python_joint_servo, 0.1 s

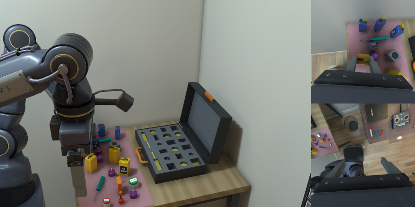R joints -81 16 -85 66 -4 111 -5, 367 -254 1254, 0 0 -100, 0 -100 0, 110. L joints -6 13 -22 136 -74 45 137, 291 387 877, 1 50 -87, 100 -1 0, 35. Torso joints 479. Base. Camera 444 -771 1669, 10 87 -47, 99 -12 0
right.servo_j([-1.410, 0.277, -1.480, 1.154, -0.078, 1.939, -0.092])
right.gripper.move(0.110)
left.servo_j([-0.113, 0.226, -0.384, 2.380, -1.294, 0.786, 2.383])
left.gripper.move(0.035)
torso.move(0.479)
base.move(0.000, 0.000, 0.000)

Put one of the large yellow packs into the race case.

right.servo_j([-1.409, 0.277, -1.480, 1.153, -0.078, 1.939, -0.092])
left.servo_j([-0.136, 0.102, -0.354, 2.313, -1.189, 0.869, 2.112])
left.gripper.move(0.027)
